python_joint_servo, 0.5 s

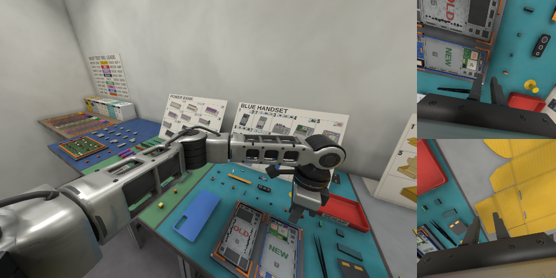R joints 111 60 -112 105 -81 83 -126, 431 -289 84, 0 0 -100, -18 -98 0, 29. L joints 85 5 -85 76 84 -94 161, 459 -36 51, -1 0 -100, 100 0 -1, 19. Torso joints 318. Base. Camera 119 46 420, 77 45 -46, 50 -87 0
right.servo_j([1.934, 1.039, -1.962, 1.836, -1.415, 1.456, -2.206])
right.gripper.move(0.029)
left.servo_j([1.479, 0.089, -1.482, 1.332, 1.469, -1.634, 2.804])
left.gripper.move(0.019)
torso.move(0.318)
base.move(0.000, 0.000, 0.000)

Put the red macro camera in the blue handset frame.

left.servo_j([1.477, -0.108, -1.483, 0.937, 1.438, -1.597, 2.610])
